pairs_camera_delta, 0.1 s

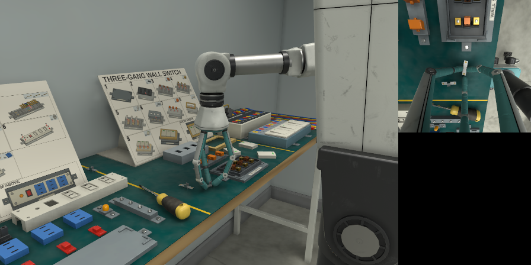R 30 129 820, 0 96 27, 40 25 -88, 17, tips 0 -10 199, 7 7 198, -21 12 200. Base. Camera 359, 1 -96 -27

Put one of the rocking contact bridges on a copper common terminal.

position x=+0 y=-4 z=-1 rotation rx=+0.0 ry=-1.2 rz=-0.3 grip=-15 thumb thumb_x=+0 thumb_y=+7 thumb_z=-3 index index_x=-4 index_y=-8 index_z=-3 middle middle_x=+0 middle_y=+0 middle_z=+0 | base forward=+0 left=+0 turn_left=+0.0
